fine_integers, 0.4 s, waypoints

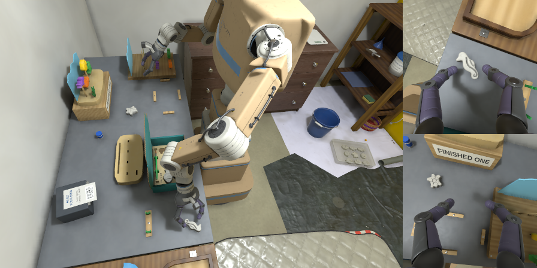R 443 -197 169, 59 1 -81, 13 -99 9, 60, tips 0 -39 146, 0 38 147. L 298 570 45, -9 50 -86, 93 35 10, 48, tips 0 33 146, 0 -32 146. Base. Camera 361 814 926, -15 -58 -80, -98 17 7
44257,-19715,16947,29395,2359,9593,5993,0,-3867,14624,0,3785,14658,29839,57021,4537,-15154,-22530,-5335,4786,0,3255,14589,0,-3191,14641,0,0,0

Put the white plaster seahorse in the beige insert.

44265,-19728,16922,29408,2352,9593,6012,0,-3888,14627,0,3791,14696,29619,57862,2103,-15180,-22561,-5359,4794,0,3263,14586,0,-3202,14634,13,-18,3
